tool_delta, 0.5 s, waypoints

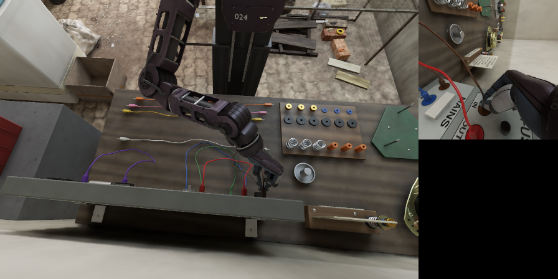R 130 521 69, -6 67 -74, 100 0 -9, 0, tips 13 30 104, 14 45 106, 6 37 54, -8 34 49, -18 34 44. Base. Camera 739, -2 93 36, 100 3 0

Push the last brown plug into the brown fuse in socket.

R504499491500500500506t499494500i499509500m500499507r500500504l500499504 B500500500
